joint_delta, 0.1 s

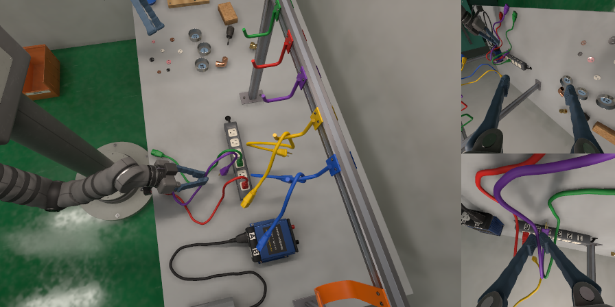R joints 12 5 -1 114 34 -88 0, 630 -239 85, 79 8 -61, -33 89 -31, 6. L joints 61 83 -60 126 -98 56 -148, 489 265 232, 44 -56 -71, 1 79 -62, 124. Camera 685 -451 910, 5 34 -94, 100 -6 3

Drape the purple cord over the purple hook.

R517520487575524423473494 L500500500500499501500500
